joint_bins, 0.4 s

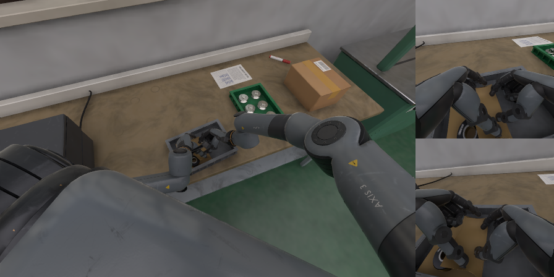R joints 78 -2 -125 45 -154 -23 -51, 450 195 840, -51 43 -74, 72 69 -10, 25, tips 17 18 123, 26 76 125, 6 44 75, -13 40 67. L joints -13 43 -46 111 -29 -62 136, 429 219 863, 41 -31 -86, -54 -84 4, 64, tips 16 11 122, 28 -95 126, 6 -44 75, -13 -41 66. Torso joints 804. Camera 111 28 1543, 47 21 -86, 41 -91 0

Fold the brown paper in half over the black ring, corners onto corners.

128 128 128 128 128 128 128 65 128 128 128 128 127 128 128 128 128 128 128 128 127 129 130 134 130 125 125 178 128 128 128 129 123 127 128 128 128 128 128 128 128
